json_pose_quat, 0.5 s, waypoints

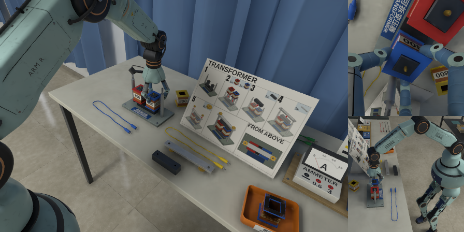R 594 -60 896, 1 1 -100, 95 -30 1, 48, tips 0 -30 145, 29 15 146, -30 15 146. Base. Camera -102 -390 1423, 73 24 -63, 36 -93 5
{"arm": {"position": [0.594, -0.060, 0.896], "rotation": [0.001, -0.808, -0.590, -0.006], "gripper": 0.048, "thumb": [0.000, -0.030, 0.145], "index": [0.029, 0.015, 0.146], "middle": [-0.030, 0.015, 0.146]}, "base": [0.000, 0.000, 0.000]}

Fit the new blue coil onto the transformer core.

{"arm": {"position": [0.595, -0.061, 0.900], "rotation": [0.001, -0.808, -0.589, -0.005], "gripper": 0.067, "thumb": [0.000, -0.043, 0.145], "index": [0.040, 0.021, 0.146], "middle": [-0.040, 0.021, 0.146]}}
